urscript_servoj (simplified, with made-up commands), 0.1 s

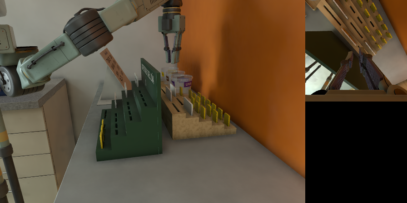R joints 62 111 -71 78 -71 113 -7, 723 -179 260, -1 0 -100, 50 -86 0, 16. Torso joints 618. Base. Camera 268 -890 359, 44 85 -30, 88 -47 -4
servoj([1.0840, 1.9456, -1.2325, 1.3589, -1.2459, 1.9691, -0.1230])
rq_move(221)
set_torso([0.618])
set_base([0.000, 0.000, 0.0000])

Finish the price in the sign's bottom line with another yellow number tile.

servoj([1.0219, 1.9095, -1.2993, 1.2885, -1.3056, 1.9139, -0.4481])
set_torso([0.617])
set_base([0.000, 0.000, -0.0001])
